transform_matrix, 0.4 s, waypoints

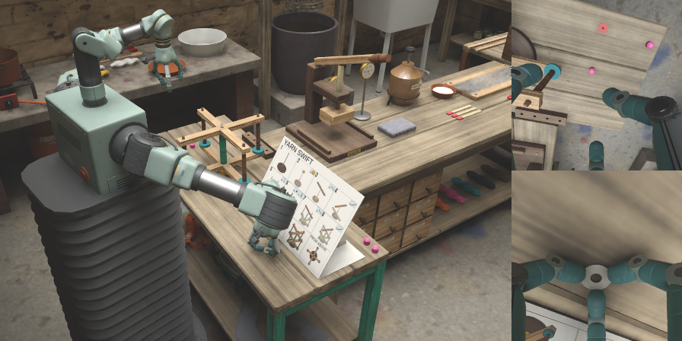R 380 -324 762, 0 0 -100, 15 99 0, 23, tips 0 -20 133, 17 10 133, -16 9 133. L 486 390 1093, -1 0 -100, -57 82 0, 82, tips 0 15 147, 56 -33 147, -57 -33 146. Base. Camera -490 -1278 1959, 54 63 -56, 76 -65 -1
right matrix: -0.988 0.153 0.000 0.380 0.153 0.988 0.004 -0.324 0.001 0.004 -1.000 0.762; gripper: 0.023; thumb: 0.000 -0.020 0.133; index: 0.017 0.010 0.133; middle: -0.016 0.009 0.133
left matrix: -0.824 -0.566 -0.006 0.486 -0.566 0.824 0.000 0.390 0.005 0.004 -1.000 1.093; gripper: 0.082; thumb: 0.000 0.015 0.147; index: 0.056 -0.033 0.147; middle: -0.057 -0.033 0.146
base: 0.000 0.000 0.000

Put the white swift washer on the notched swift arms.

right matrix: -0.988 0.153 -0.001 0.382 0.153 0.988 0.005 -0.320 0.001 0.005 -1.000 0.804; gripper: 0.008; thumb: 0.000 -0.001 0.120; index: -0.007 -0.004 0.111; middle: 0.008 -0.004 0.111
left matrix: -0.824 -0.566 -0.006 0.486 -0.566 0.824 0.000 0.389 0.005 0.004 -1.000 1.093; thumb: 0.000 0.016 0.147; middle: -0.056 -0.033 0.147
